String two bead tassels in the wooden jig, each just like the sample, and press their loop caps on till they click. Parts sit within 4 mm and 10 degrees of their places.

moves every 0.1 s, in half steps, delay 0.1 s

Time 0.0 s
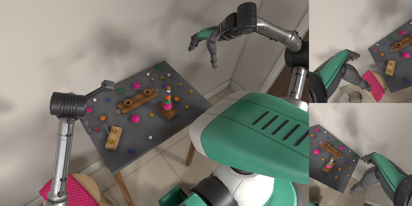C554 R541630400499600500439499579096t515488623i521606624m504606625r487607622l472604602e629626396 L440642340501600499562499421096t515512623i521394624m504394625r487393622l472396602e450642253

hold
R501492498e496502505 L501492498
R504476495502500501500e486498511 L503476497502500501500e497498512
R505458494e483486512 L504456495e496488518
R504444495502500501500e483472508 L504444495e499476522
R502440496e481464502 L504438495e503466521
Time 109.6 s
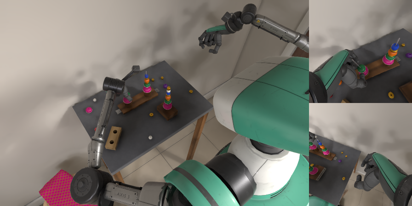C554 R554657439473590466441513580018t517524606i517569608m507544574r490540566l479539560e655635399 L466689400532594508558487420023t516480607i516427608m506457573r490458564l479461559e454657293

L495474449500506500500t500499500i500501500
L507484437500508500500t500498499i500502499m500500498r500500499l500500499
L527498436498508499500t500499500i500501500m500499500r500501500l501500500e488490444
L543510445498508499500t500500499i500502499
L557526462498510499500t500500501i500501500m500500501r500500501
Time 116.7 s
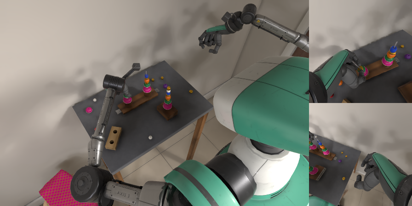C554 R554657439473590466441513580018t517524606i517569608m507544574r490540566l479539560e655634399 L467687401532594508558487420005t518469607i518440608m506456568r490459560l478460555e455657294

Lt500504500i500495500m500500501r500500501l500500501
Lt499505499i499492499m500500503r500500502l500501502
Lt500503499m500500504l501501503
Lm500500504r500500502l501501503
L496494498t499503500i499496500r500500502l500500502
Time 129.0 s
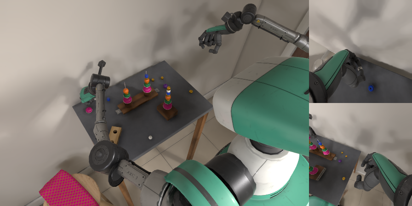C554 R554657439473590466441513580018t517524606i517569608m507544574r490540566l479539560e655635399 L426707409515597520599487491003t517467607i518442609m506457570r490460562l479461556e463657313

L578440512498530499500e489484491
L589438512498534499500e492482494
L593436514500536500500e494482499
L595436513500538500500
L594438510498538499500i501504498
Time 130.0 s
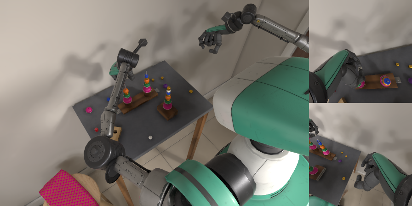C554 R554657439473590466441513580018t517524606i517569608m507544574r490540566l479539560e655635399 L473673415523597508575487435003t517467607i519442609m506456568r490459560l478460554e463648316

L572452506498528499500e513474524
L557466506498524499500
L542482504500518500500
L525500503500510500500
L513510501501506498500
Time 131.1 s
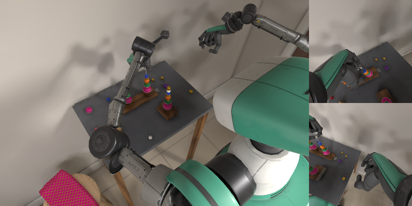C554 R554657439473590466441513580018t517524606i517569608m507544574r490540566l479539560e655635399 L489666417525597502558487420003t517467607i519442609m506456568r490459560l478460554e465645321

L503508499
L503510499
L501510498
L501510498
L500510500
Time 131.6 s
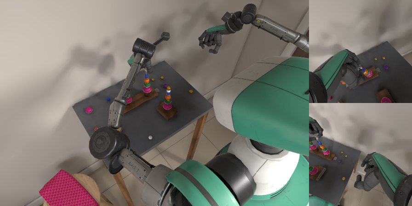C554 R554657439473590466441513580018t517524606i517569608m507544574r490540566l479539560e655635399 L489667417525597502558487420003t517467607i519442609m506456568r490459560l478460554e465646320

L500516500
L500520500
L500522500
L500518500t500499499i500503498
Lt500499500i500501499
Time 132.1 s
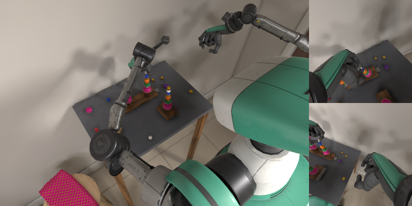C554 R554657439473590466441513580018t517524606i517569608m507544574r490540566l479539560e655635399 L489672417525597502558487420003t517467607i519442609m506456568r490459560l478460554e465649320

L500504500t500501500i500499500
Lt500502500i500499500
Lt500502500i500498500
Lt500503500i500497500
Lt500506501i499493500m500500501r500500501l500500501
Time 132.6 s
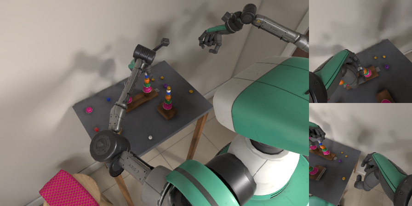C554 R554657439473590466441513580018t517524606i517569608m507544574r490540566l479539560e655635399 L489674417525597502558487420006t517469607i518440609m506456568r490459560l478460554e465650319

Lt500504500i499493499m500501504r500500502l500501502
Lm500501505r500499503l501502503
Lm500500504r500500503l501501503
L501492498t500501500i500499500m500500503
L502482501r500500502l500500502
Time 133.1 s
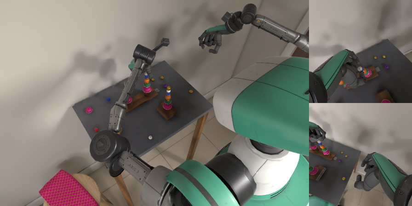C554 R554657439473590466441513580018t517524606i517569608m507544574r490540566l479539560e655635399 L489674417525597502558487420014t518474607i517433608m506457572r490459563l479461557e465650319

L513474506r500500502
L533472510l500500501
L557480515r500501501
L578496518
L589518517501500498500e532504530
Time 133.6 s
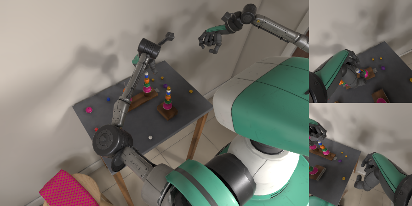C554 R554657439473590466441513580018t517524606i517569608m507544574r490540566l479539560e655635399 L497668420525597502558487420015t518475607i517432608m506457574r490459566l479461559e470647326

L593540509504500495500e529516522
L591556504504498495500
L586568500504498495500
L580574497502500495500
L576578497502500495500
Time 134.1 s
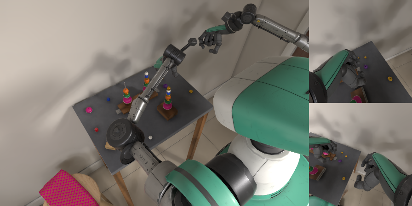C554 R554657439473590466441513580018t517524606i517569608m507544574r490540566l479539560e655634399 L518679422527596504559487420015t518475607i517432608m506457574r490460566l479461559e476652330

L572578497504498495500
L567574498504498495500e529536504
L558564498502500495500e524528505
L544556500502500496500
L530544501
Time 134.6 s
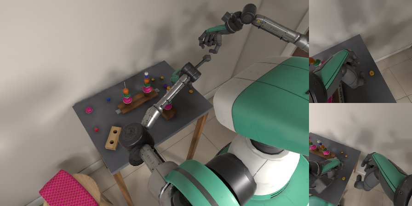C554 R554657439473590466441513580018t517524606i517569608m507544574r490540566l479539560e655634399 L537698422531595507558487420015t518475607i517432608m506457574r490460566l479461559e484662331

L518530499
L509518500
hold
hold
hold
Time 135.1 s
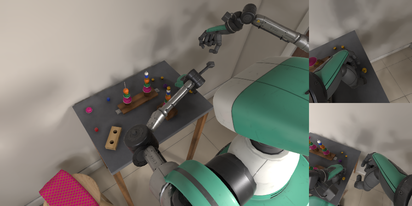C554 R554657439473590466441513580018t517524606i517569608m507544574r490540566l479539560e655635399 L541705423532594508558487420015t518475607i517432608m506457574r490460566l479461559e487665332

hold
L504508500
L507518499
L512524499
L512524499t500497500i500503500
L509520500t500494500i500505500
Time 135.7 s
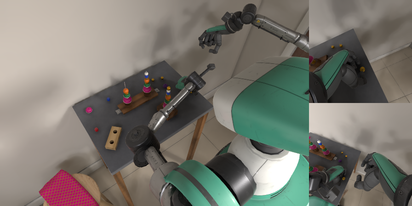C554 R554657439473590466441513580018t517524606i517569608m507544574r490540566l479539560e655635399 L543710422532594507558486420014t518474607i517433608m506457574r490460566l479461559e489667332

L504514500
L503506499i501505500
Li501505500
Lt500499499
Lt500502499i499500500
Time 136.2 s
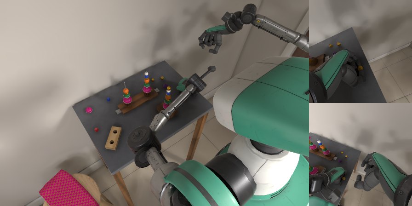C554 R554657439473590466441513580018t517524606i517569608m507544574r490540566l479539560e655635399 L544711423532594508559487420005t518469607i519440608m506457574r490460566l479461559e489668332

Lt500499498i500501499m500500498r500500498l500499499
Lt500499499m500500497r500500497l501500498
Lt500498500i500502500m500500497l501500497
Lm500500497r500500497
Li500503500m500500497l500500498
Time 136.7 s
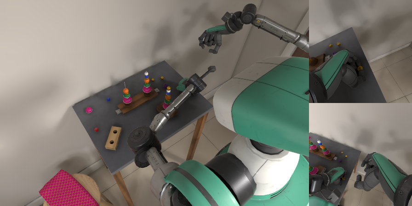C554 R554657439473590466441513580018t517524606i517569608m507544574r490540566l479539560e655635399 L544711422532594508558487420005t518468606i518440607m507457571r491460563l479461557e489668332

Lm500500497r499499498l500499498
Lt500499499
hold
hold
L500490500
L496476498
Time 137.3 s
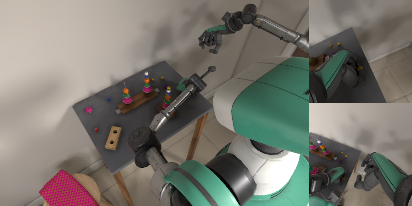C554 R554657439473590466441513580018t517524606i517569608m507544574r490540566l479539560e655635399 L544711422532594508558487420005t518468606i518440608m507457568r490459561l479460555e489668332

L481456498r500499499
L461442493e466474493
L444430488500502500500i501503498e453468487
L429424483e446468480
L420422479
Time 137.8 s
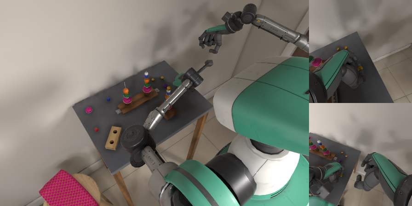C554 R554657439473590466441513580018t517524606i517569608m507544574r490540566l479539560e655635399 L537700421532594508558487420005t518468606i518440608m507457568r490458560l479460555e483663330

L417422475499502502500
L417426469
L416428466
L414434463
L410438461e450472451
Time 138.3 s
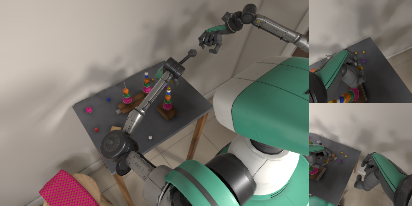C554 R554657439473590466441513580018t517524606i517569608m507544574r490540566l479539560e655635399 L514679413531595507557487419005t518468606i519440608m507457568r490458560l479460555e467656319

L407442462e452472447
L404446465499500497500
L399456471
L395464479
L397474486500498500500
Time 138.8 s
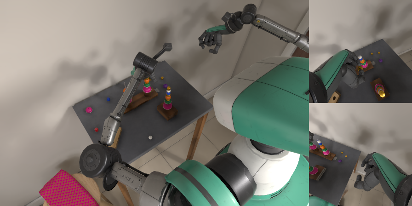C554 R554657439473590466441513580018t517524606i517569608m507544574r490540566l479539560e655635399 L492667404532594507557487419005t518468606i519440608m507457568r490458560l479460555e458651308

L403482491
L419494494
L438504496
L463514499
L482516501
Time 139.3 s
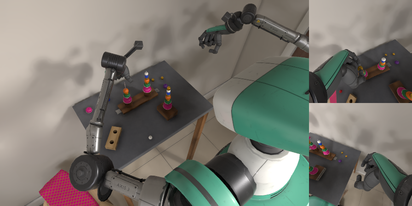C554 R554657439473590466441513580018t517524606i517569608m507544574r490540566l479539560e655635399 L469663401532594507558486420005t518468606i519440608m507457568r490458560l479460555e455649301

L496512500
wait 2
L500498500
hold
L500502500
L501506498e497498492
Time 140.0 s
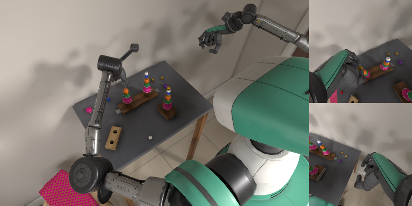C554 R554657439473590466441513580018t517524606i517569608m507544574r490540566l479539560e655635399 L467666401532594508558487420005t518468606i519440608m507457568r490458560l479460555e454650300

L501510498
L500508500
L502510501
L500510500
L501520498
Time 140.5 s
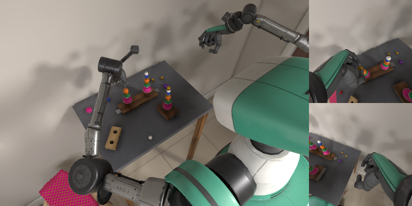C554 R554657439473590466441513580018t517524606i517569608m507544574r490540566l479539560e655634399 L467668401532594508558487420005t518468606i519440608m507457568r490458560l479460555e454651299

L500528500
L500538500
L498542499
L501538498
L500524500i500502499
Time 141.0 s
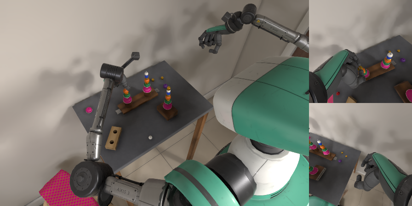C554 R554657439473590466441513580018t517524606i517569608m507544574r490540566l479539560e655634399 L467677401532594507558486420005t518468606i519440608m507457568r490458560l479460555e455655297

L500512500t500499500i500501500
Lt500501500i500499500
L500500500t500502500
L500500500t500503500i500498500
Lt499506500i499493500m500500502r500500502l500500502
